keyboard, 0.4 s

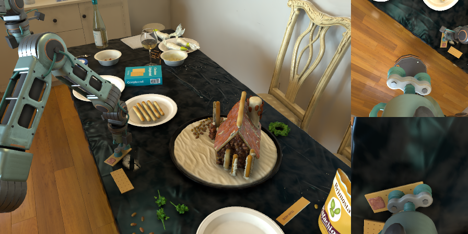R -223 799 892, 1 100 0, 53 0 85, 0. L -490 445 957, 9 100 0, 69 -6 -72, 40. Camera 802, -1 58 81, 100 2 0

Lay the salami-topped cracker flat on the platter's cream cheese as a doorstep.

R> d1 r11 s1
